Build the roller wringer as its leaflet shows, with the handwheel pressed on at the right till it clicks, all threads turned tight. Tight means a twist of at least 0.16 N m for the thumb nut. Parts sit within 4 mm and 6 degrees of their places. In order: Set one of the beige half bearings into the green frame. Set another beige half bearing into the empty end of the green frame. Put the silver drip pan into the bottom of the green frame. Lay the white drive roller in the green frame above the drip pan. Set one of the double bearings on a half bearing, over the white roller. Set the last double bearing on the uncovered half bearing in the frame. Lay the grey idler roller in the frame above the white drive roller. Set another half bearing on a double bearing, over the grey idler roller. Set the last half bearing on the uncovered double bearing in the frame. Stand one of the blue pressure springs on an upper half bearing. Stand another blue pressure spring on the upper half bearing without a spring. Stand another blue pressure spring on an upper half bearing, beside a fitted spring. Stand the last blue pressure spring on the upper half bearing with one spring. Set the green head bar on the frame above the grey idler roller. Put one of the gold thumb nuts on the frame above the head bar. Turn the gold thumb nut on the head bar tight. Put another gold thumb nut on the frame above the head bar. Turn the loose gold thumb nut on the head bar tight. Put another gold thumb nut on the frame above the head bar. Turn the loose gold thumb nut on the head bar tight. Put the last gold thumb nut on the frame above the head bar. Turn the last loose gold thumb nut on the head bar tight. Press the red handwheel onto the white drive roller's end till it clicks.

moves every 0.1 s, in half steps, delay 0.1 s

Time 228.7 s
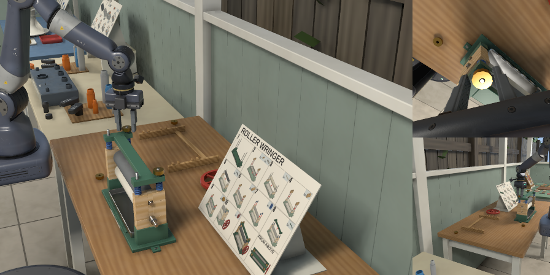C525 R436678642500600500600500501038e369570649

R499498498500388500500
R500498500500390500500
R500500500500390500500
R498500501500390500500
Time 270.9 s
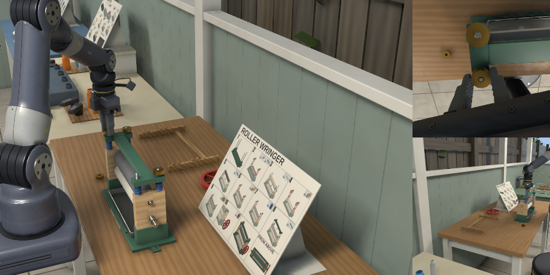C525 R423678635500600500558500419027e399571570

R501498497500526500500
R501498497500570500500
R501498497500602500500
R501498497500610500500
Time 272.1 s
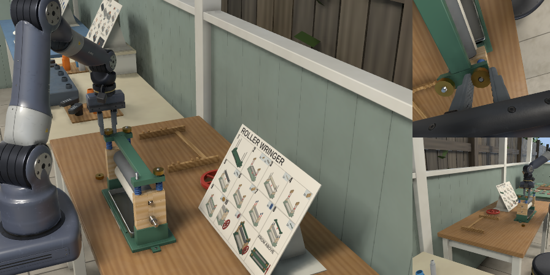C525 R423678635500600500401500486027e399571571

R500500496500610500500
R499500496500610500500
R499500496500610500500
R499500496500612500500
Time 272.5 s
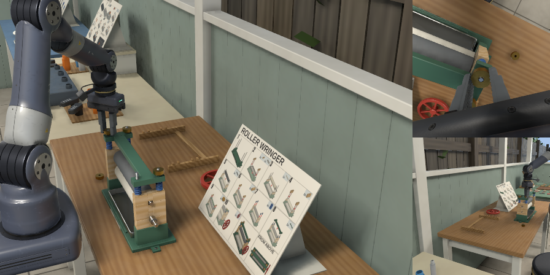C525 R423678635500600500423500564027e399571571

R499500496500610500500
R499500496500612500500
R499500496500610500500
R499500496500610500500
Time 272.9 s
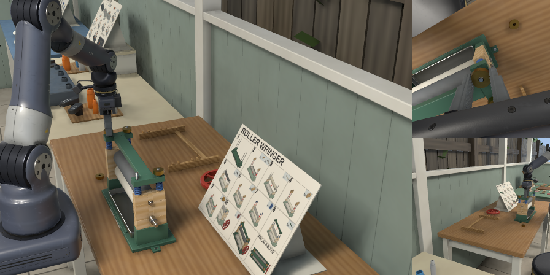C525 R423678635500600500498500600027e399571571

R499500496500610500500
R497500497500610500500
R497500499500612500500
R497500499500612500500
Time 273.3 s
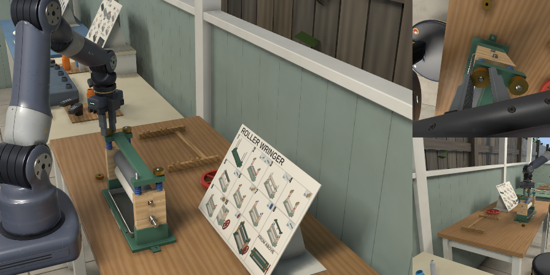C525 R423678635500600500573500568027e399571570

R499500498500610500500
R499500498500612500500
R499500498500588500500
R499500498500540500500
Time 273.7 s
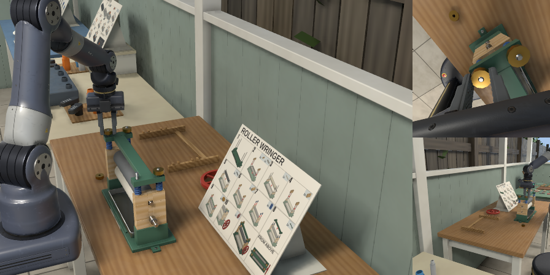C525 R423678635500600500600500493027e399571570

hold
hold
R499500498500500500511
hold
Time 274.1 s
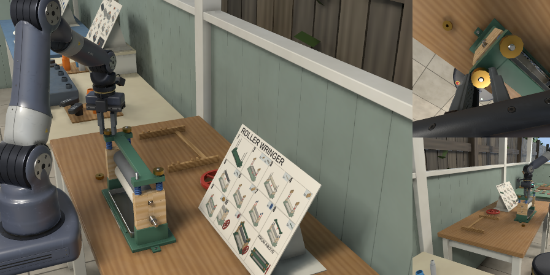C525 R423678635500600500599500483027e399571570

hold
hold
R501498497500492500500
R501498497500454500500
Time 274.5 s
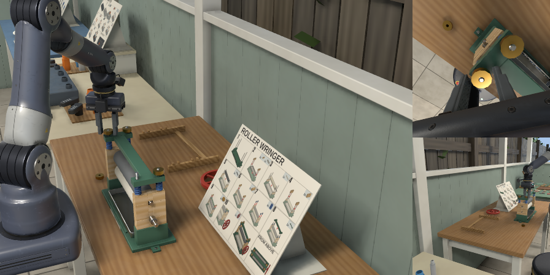C525 R423678635500600500599500484038e399571571

R501498497500412500500
R499498498500394500500
R499498498500390500500
R500500500500390500500
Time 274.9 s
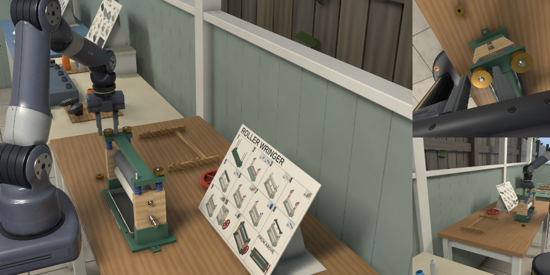C525 R423678635500600500588500547038e399571570

R502500499500390500500
R501498497500390500500
R500498496500388500500
R499498498500388500500
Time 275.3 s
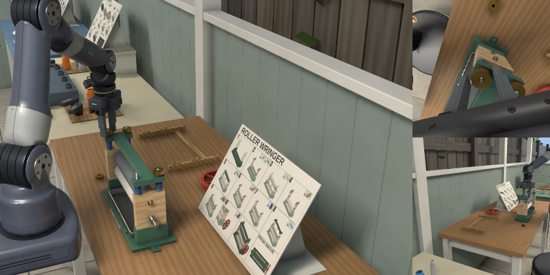C525 R423678635500600500523500597038e399571570

R499498498500390500500
R501500497500388500500
R501500497500390500500
R501500497498390501500
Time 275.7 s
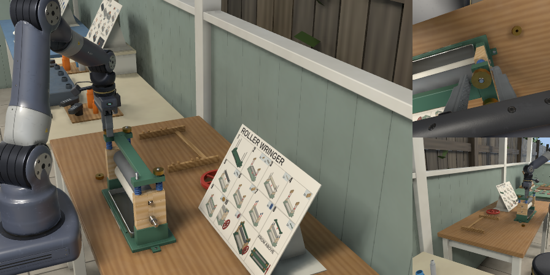C525 R423678635500600500443500582038e399571570

R499498498498388501500
R499498498500390500500
R499498498502388499500
R501498497500390500500
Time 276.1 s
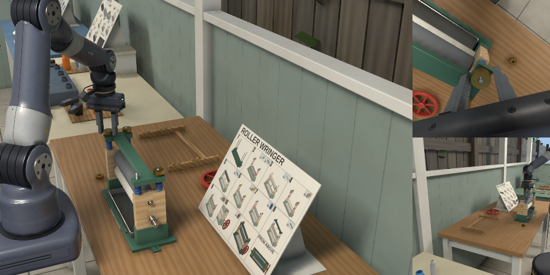C525 R423678635500600500401500511038e399571570

R501498497500392500500
R501500497500392500500
R499500498500390500500
R499498498500390500500
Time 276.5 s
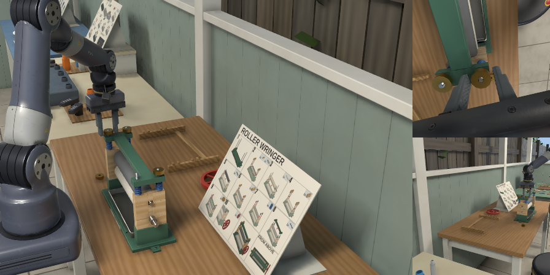C525 R423678635500600500426500433038e399571571

R501498497500390500500
R501498497500390500500
R499498498500388500500
R499498498500388500500
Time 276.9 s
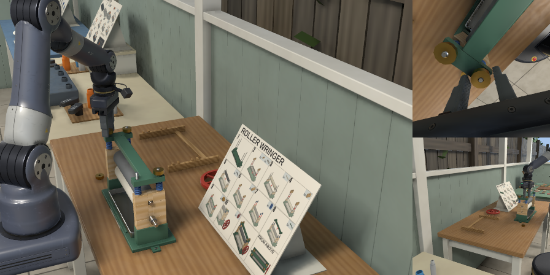C525 R423678635500600500501500400038e399571571

R501500497500398500500
R501500497500438500500
R501498497502478499500
R499498498
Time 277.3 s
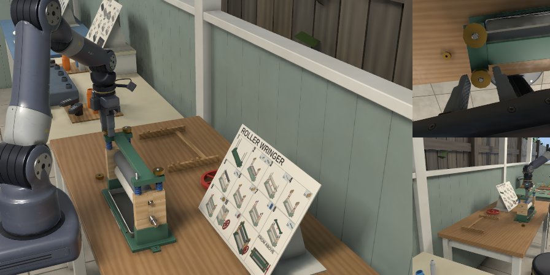C525 R423678635500600500557500418038e399571570

hold
R499500498500502500462
hold
hold
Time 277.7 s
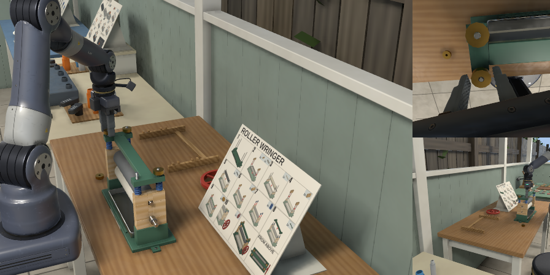C525 R423678635500600500557500418032e399571570

hold
R501498497500506500500
R501498497500546500500
R501498497500590500500
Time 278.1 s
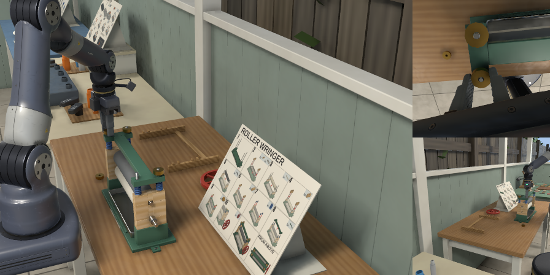C525 R423678635500600500552500414027e399571570

R501498497500608500500
R501498497500612500500
R501498497500610500500
R501498497500610500500
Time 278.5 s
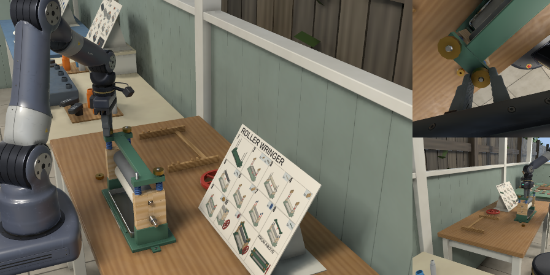C525 R423678635500600500473500404027e399571571

R501500497500610500500
R500500496500610500500
R500500496502612499500
R500500496502610499500
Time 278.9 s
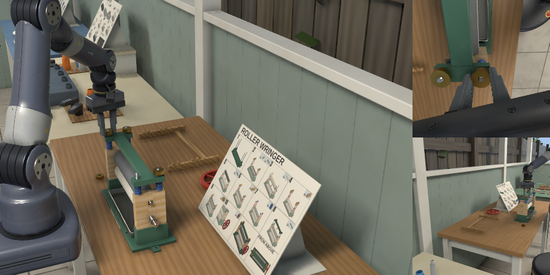C525 R423678635500600500410500456027e399571571

R500500496500612500500
R500500496500612500500
R500500496500610500500
R499500496500610500500
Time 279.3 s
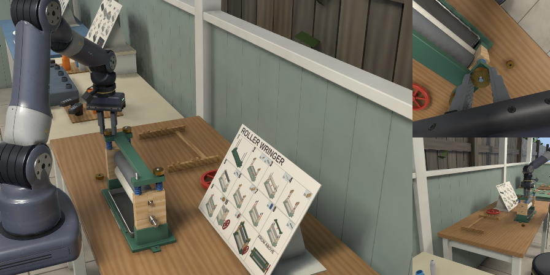C525 R423678635500600500407500538027e399571571

R499500496500612500500
R499500496500610500500
R499500496500610500500
R499500496500612500500
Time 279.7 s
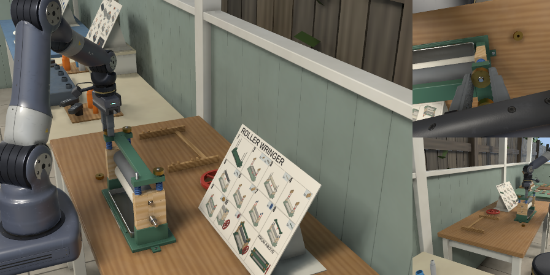C525 R423678635500600500466500594027e399571571

R499500496500612500500
R499500496502612499500
R497500497500612500500
R497500497500612500500
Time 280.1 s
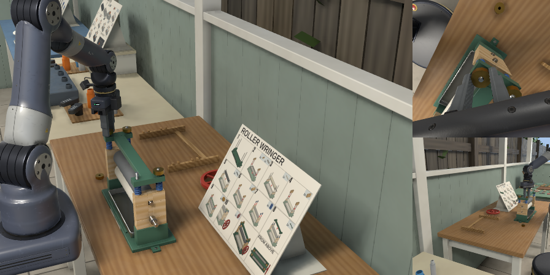C525 R423678635500600500549500587027e399571571

R497500499502610499500
R499500498500610500500
R499500498500610500500
R499500498502604499500
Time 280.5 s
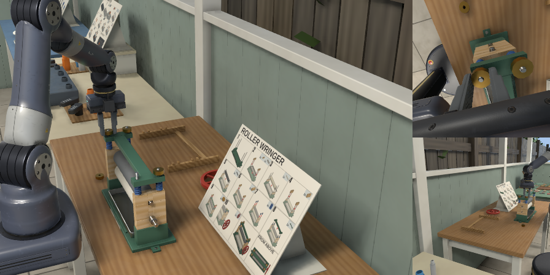C525 R423678635500600500598500521027e399571571

R499500498502564499500
hold
R499500498500502500500
hold
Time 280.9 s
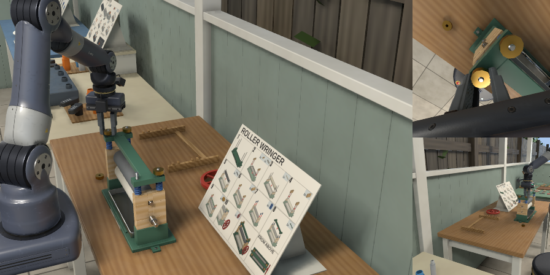C525 R423678635500600500598500482027e399571571

hold
R499500498500500500511
hold
hold
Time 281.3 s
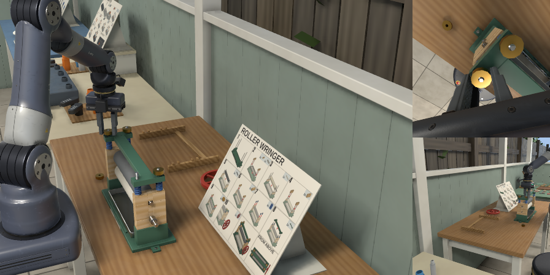C525 R423678635500600500598500482038e399571571

hold
R501498497500492500500
R501498497500454500500
R502498499500412500500
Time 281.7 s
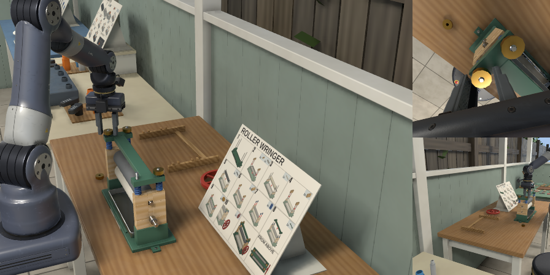C525 R423678635500600499600500498038e399571571

R499500498500394500500
R499500498500388500500
R501498497501390502500
R501498497501390502500
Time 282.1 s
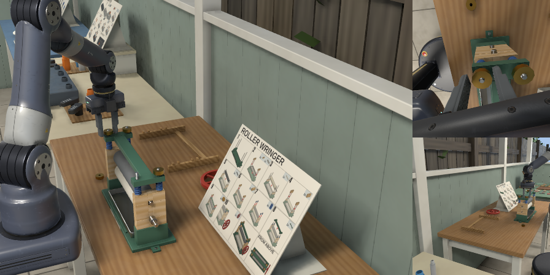C525 R423678635500600500569500572038e399571571

R501498497500390500500
R499498498500390500500
R499498498500390500500
R499500498500388500500
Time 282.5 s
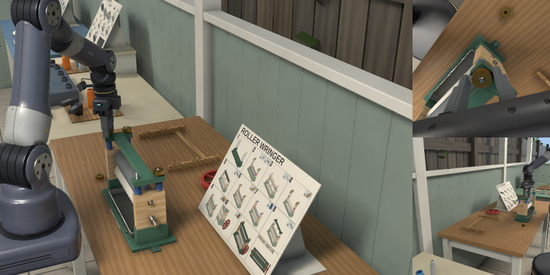C525 R423678635500600500492500600038e399571571

R501500497500390500500
R501498497500388500500
R501498497500390500500
R499500498500390500500
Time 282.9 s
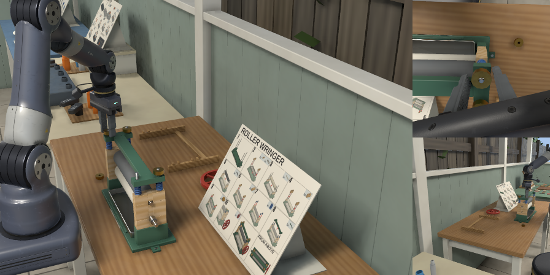C525 R423678635500600500420500560038e399571571

R499500498500388500500
R499498498500390500500
R501498497500390500500
R501498497500390500500
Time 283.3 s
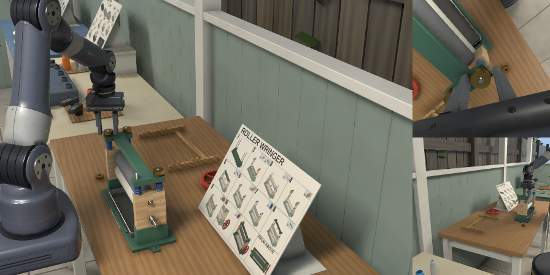C525 R423678635500600500402500481038e399571571

R501498497500388500500
R499498498500388500500
R499500498500390500500
R501500497500390500500
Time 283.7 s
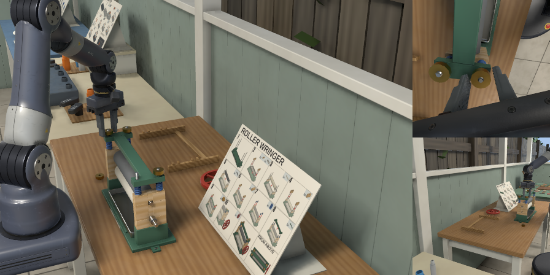C525 R423678635500600500450500413038e399571571

R501498497500390500500
R499498498500390500500
R499498498500388500500
R501498497500396500500
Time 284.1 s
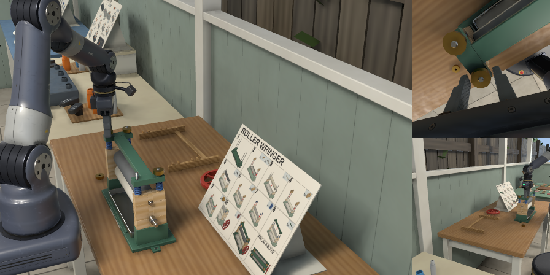C525 R423678635500600500532500405038e399571571

R501500497502436499500
R501500497502478499500
R499498498
hold
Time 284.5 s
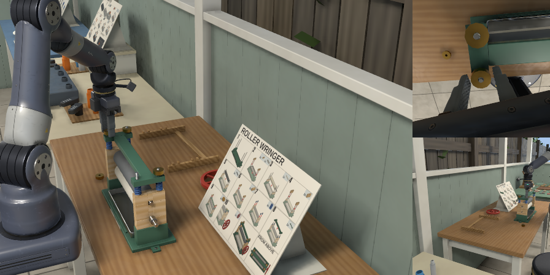C525 R423678635500600500557500418038e399571571

hold
hold
R501500497500500500462
hold
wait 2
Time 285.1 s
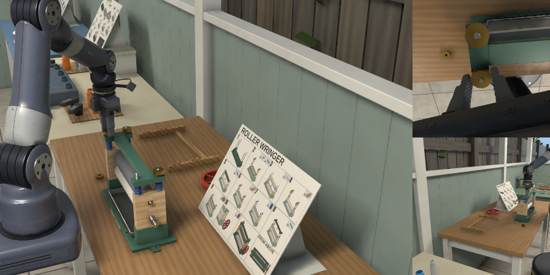C525 R423678635500600500557500418027e399571571

hold
hold
R499498498500526500500
R499498498500570500500
R501498497500600500500
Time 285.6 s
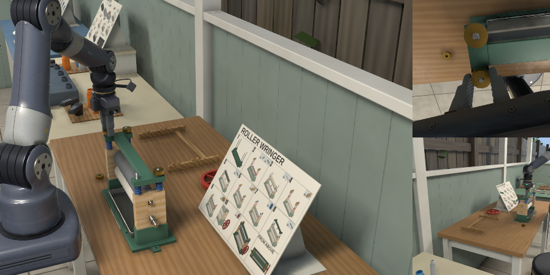C525 R423678635500600500544500410027e399571571

R501498497500610500500
R501498497500612500500
R501498497500610500500
R501498497500610500500
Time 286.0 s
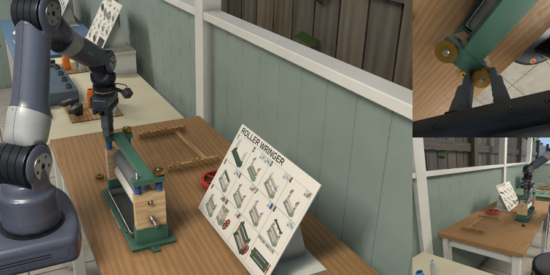C525 R423678635500600500464500407027e399571571

R500498496500612500500
R500498496500612500500
R500498496500612500500
R500498496500610500500
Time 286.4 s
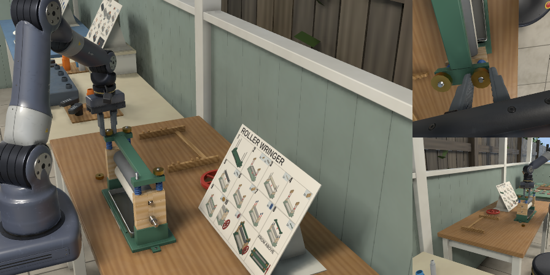C525 R423678635500600500406500466027e399571571

R499498496500610500500
R499500496500612500500
R499500496500610500500
R499500496500610500500
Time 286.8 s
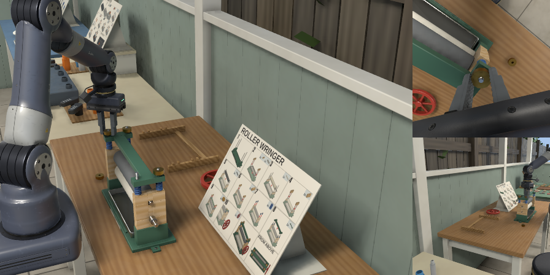C525 R423678635500600500412500547027e399571571

R499500496500612500500
R499500496500612500500
R499500496500610500500
R499500496500612500500
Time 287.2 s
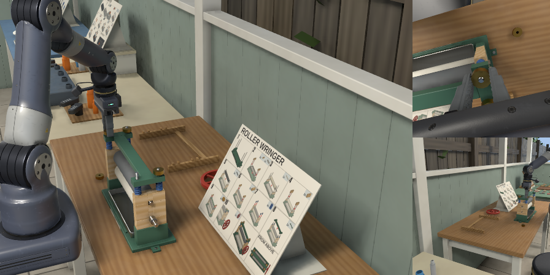C525 R423678635500600500477500597027e399571571

R499500496500610500500
R499500496500612500500
R499500496500612500500
R499500496500610500500
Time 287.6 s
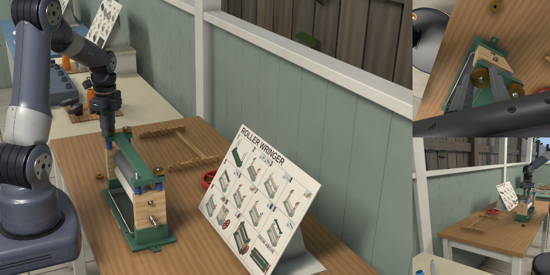C525 R423678635500600500558500581027e399571571

R499500498500610500500
R499500498500610500500
R499500498500610500500
R499500498500586500500
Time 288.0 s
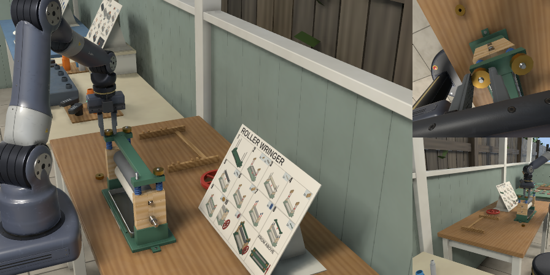C525 R423678635500600500599500511027e399571571

R499500498500540500500
hold
hold
R499500498500500500511
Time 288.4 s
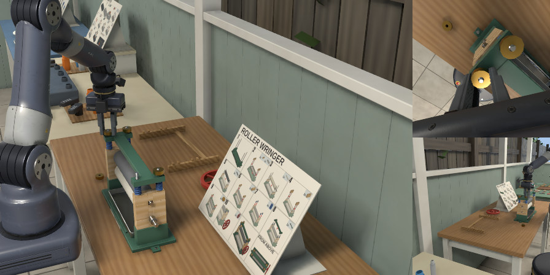C525 R423678635500600500598500483027e399571571

hold
hold
hold
R501498497500492500500
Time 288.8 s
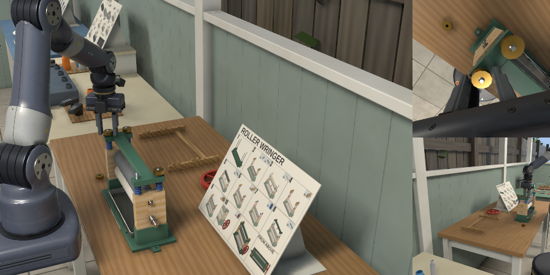C525 R423679635500600500598500482038e399571571

R501498497500452500500
R501498497500410500500
R499498498500392500500
R499498498500390500500
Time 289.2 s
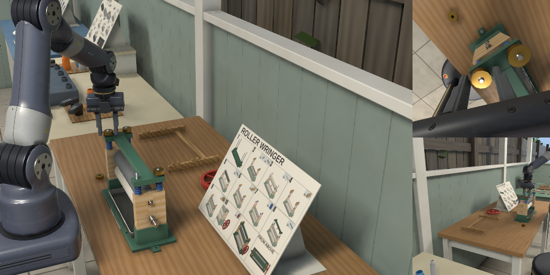C525 R423678635500600500596500528038e399571571

R501498497500388500500
R501500497500388500500
R501500497501388502500
R499498498501386502500
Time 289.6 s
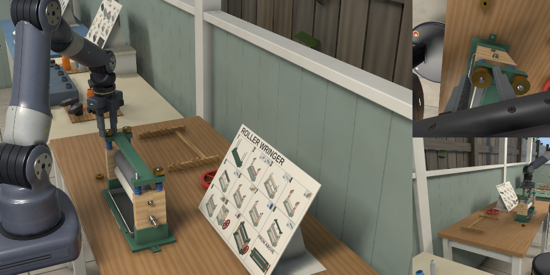C525 R423679635500600500542500591038e399571571

R499498498500388500500
R499498498500388500500
R501500497500388500500
R501500497500390500500
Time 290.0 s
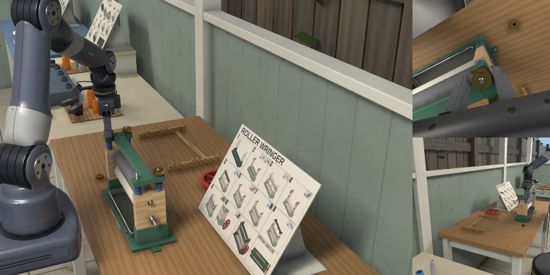C525 R423678635500600500458500591038e399571571

R501498497500388500500
R499498498500388500500
R499498498500388500500
R499498498500390500500
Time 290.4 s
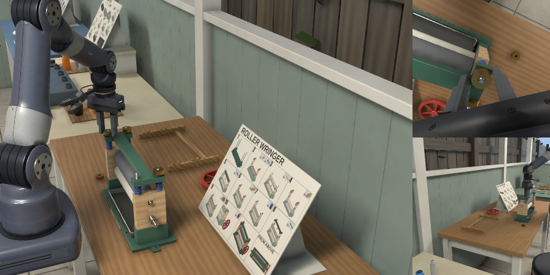C525 R423678635500600500404500528038e399571571

R501498497500388500500
R501500497500388500500
R501500497500386500500
R499498498500386500500
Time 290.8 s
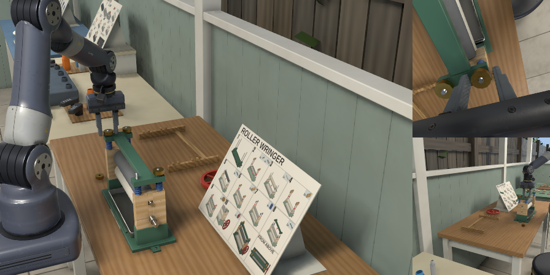C525 R423678635500600500415500447038e399571571

R499498498500388500500
R501498497500398500500
R501500497500436500500
R501500497502478499500
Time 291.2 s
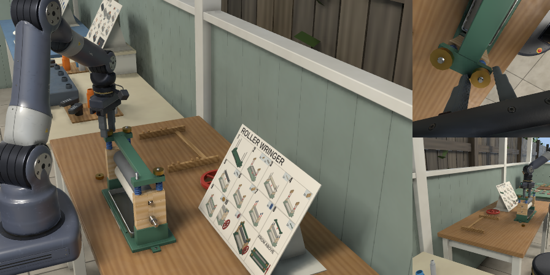C525 R423678635500600499478499402038e399571571

hold
R499498498500500500500
hold
R501498497500500500462
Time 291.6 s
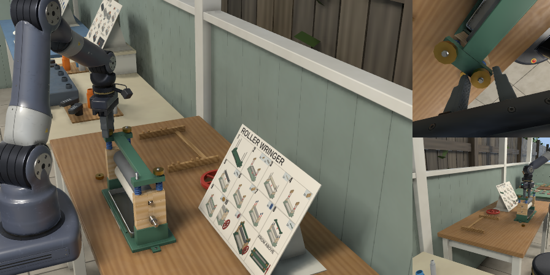C525 R423678635500600500483500402038e399571571

R501498497
hold
hold
R499500496500508500500
